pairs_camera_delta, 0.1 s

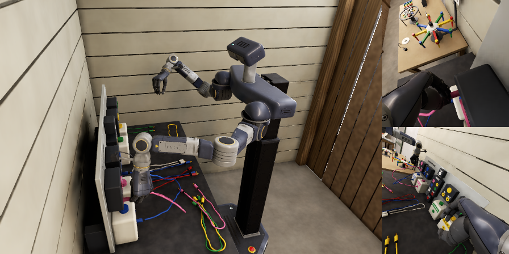R -193 -222 1707, -7 98 17, -58 10 -81, 24, tips 15 27 124, 24 66 125, 6 67 126, -10 40 66, -21 39 59. L -228 275 1055, -38 62 68, -34 -78 52, 1, tips 13 -40 125, 23 -56 126, 6 -55 126, -10 -41 62, -22 -39 56. Base. Camera 1014, 2 -86 -51

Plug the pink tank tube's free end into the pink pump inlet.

R: position x=-4 y=+2 z=+0 rotation rx=+0.0 ry=+0.1 rz=-0.2 grip=+1 thumb thumb_x=+0 thumb_y=+0 thumb_z=+0 index index_x=+0 index_y=+0 index_z=+0 middle middle_x=+0 middle_y=+0 middle_z=+0 ring ring_x=+0 ring_y=+0 ring_z=+0 little little_x=+0 little_y=+0 little_z=+0 | L: position x=-16 y=+0 z=+1 rotation rx=+0.1 ry=-0.2 rz=+1.8 grip=-1 thumb thumb_x=+2 thumb_y=-11 thumb_z=-3 index index_x=-1 index_y=+8 index_z=-3 middle middle_x=+0 middle_y=+8 middle_z=-3 ring ring_x=+0 ring_y=+0 ring_z=+0 little little_x=+0 little_y=+0 little_z=+0
